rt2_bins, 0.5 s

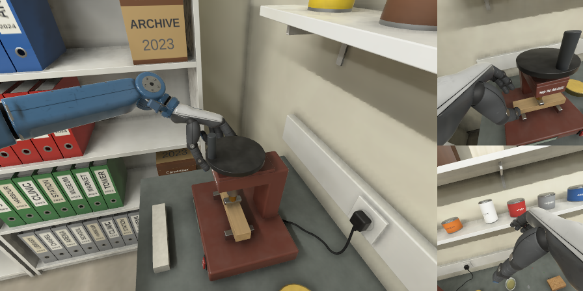R 632 87 579, 47 64 -60, 87 -43 23, 136, tips 21 -15 175, 30 148 177, 6 149 178, -18 150 173, -40 147 146. L 662 832 180, 19 -44 -88, -98 -11 -15, 55, tips 22 -28 176, 34 -104 178, 9 -104 178, -14 -57 94, -30 -56 84. Camera 544 344 612, 19 78 -60, 97 -24 0

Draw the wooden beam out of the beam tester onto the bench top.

0 128 128 128 128 128 128 0 128 128 128 128 128 128 128 128 128 128 128 128 128 128 128 134 105 103 123 130 121 152 128 128 128 128 128 128 128 128 128 128 128 128 128 128 128
